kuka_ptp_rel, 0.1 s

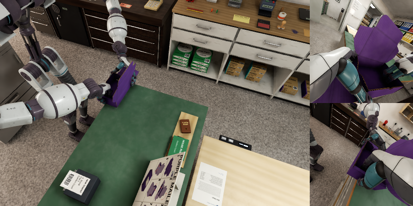R joints 80 53 -100 116 84 -42 -32, 478 -96 873, 0 -6 -100, 1 100 -6, 15, tips 20 40 154, 29 76 153, 6 76 154. L joints 46 63 -81 114 110 7 16, 500 92 875, -4 -89 -45, -100 3 2, 119, tips 22 21 147, 30 -142 146, 6 -135 153. Torso joints 553. Base. Camera 1019 -703 1879, -19 56 -81, 93 36 3

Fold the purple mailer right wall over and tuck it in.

R: PTP_REL {A1 -0.02, A2 0.18, A3 0.01, A4 0.21, A5 -0.08, A6 -0.02, A7 0.06}
R: GRIP(0.1)
R: SET_thumb({thumb_x 1.0, thumb_y 1.1, thumb_z -1.0})
